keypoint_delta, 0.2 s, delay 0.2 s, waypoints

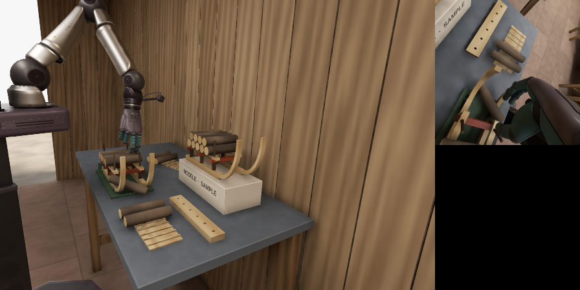R -311 261 980, -27 89 36, 31 43 -85, 44, tips 15 17 124, 24 76 125, 6 76 125, -10 41 66, -21 39 60. Base. Camera 465, 1 24 97, 100 -4 0

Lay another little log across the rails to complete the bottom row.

R499545523513530456489498439t500500500i500500500m500500500r500500500l500500500 B500500500
